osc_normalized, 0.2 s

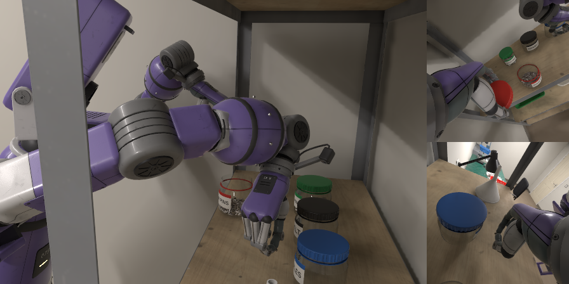R 515 -5 38, 9 -4 -99, -40 -91 0, 0, tips 17 37 106, 19 52 107, 7 44 67, -10 42 60. L 340 322 166, 0 0 -100, -100 -4 0, 72, tips 15 -3 124, 21 -89 126, 4 -91 125, -13 -86 122. Camera 531 -575 386, -20 94 -26, 98 22 2

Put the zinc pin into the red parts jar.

[-0.001, 0.012, 0.007, 0.001, 0.000, 0.015, 1.00, 0.000, 0.000, 0.000, 0.000, 0.000, 0.000, 0.000, 0.000, 0.000, 0.000, 0.000, 0.000, 0.000, 0.000, 0.000, 0.000, 0.000, 0.000, -0.17, 0.008, 0.002, -0.001, -0.007, -0.004, -0.005, 0.000, 0.000, 0.000, -0.002, -0.006, 0.000]
